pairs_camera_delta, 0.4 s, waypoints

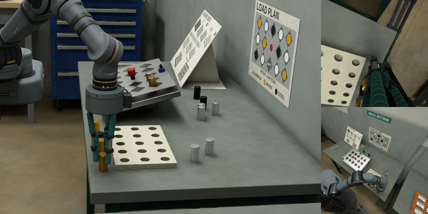R -156 135 1461, -5 94 33, -29 30 -91, 25. Base. Camera 1483, 5 -94 -33

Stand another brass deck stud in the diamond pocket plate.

position x=+1 y=-17 z=-2 rotation rx=+0.0 ry=+0.0 rz=-0.1 grip=-10 | base forward=+0 left=+0 turn_left=+0.0
